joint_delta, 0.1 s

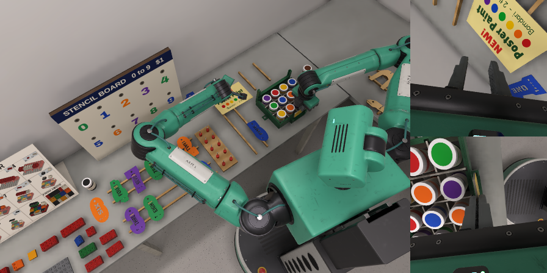R joints 96 50 -103 130 -95 89 -19, 431 -216 91, 2 -14 -99, -99 -17 1, 2. L joints 104 33 -113 106 65 -43 -59, 662 51 132, 52 -36 -77, -37 72 -58, 34. Torso joints 569. Base. Camera -45 404 1221, 43 -13 -89, -42 -90 -7

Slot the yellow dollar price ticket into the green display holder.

R500500500500501500499498 L517487483446669487309500 B500500500
